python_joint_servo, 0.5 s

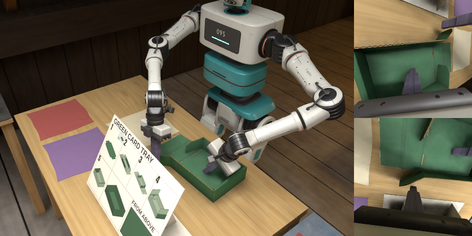R joints 80 -11 -98 44 -94 64 -126, 567 115 50, 16 19 -97, -5 98 18, 0. L joints 75 66 -105 99 -69 48 20, 418 247 16, 3 -50 -86, 4 -86 51, 0. Torso joints 394. Base. Camera 1053 871 920, -50 -64 -59, -79 62 0
right.servo_j([1.389, -0.187, -1.715, 0.767, -1.644, 1.122, -2.201])
right.gripper.move(0.000)
left.servo_j([1.316, 1.159, -1.833, 1.725, -1.204, 0.833, 0.351])
left.gripper.move(0.000)
torso.move(0.394)
base.move(0.000, 0.000, 0.000)

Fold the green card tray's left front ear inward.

right.servo_j([1.405, 0.016, -1.736, 1.129, -1.651, 1.149, -2.053])
left.servo_j([1.299, 1.142, -1.842, 1.708, -1.212, 0.816, 0.348])
torso.move(0.393)
